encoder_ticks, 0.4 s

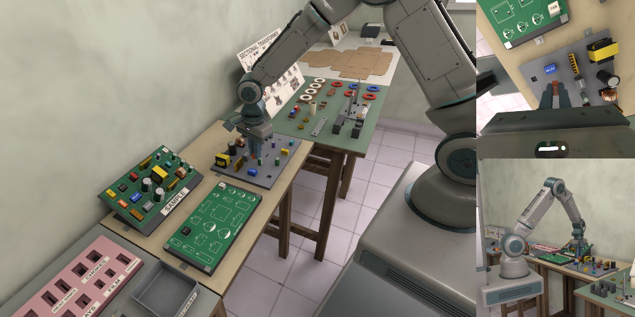R joints 4 35 23 105 -19 43 -56, 548 116 878, 0 0 -100, 100 -8 0, 11. Torso joints 492. Base. Camera 99 608 1398, 57 -53 -63, -73 -68 -9
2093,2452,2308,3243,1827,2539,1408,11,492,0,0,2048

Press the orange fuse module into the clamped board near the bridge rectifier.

1879,2465,2233,3195,1886,2555,1800,0,492,0,0,2048
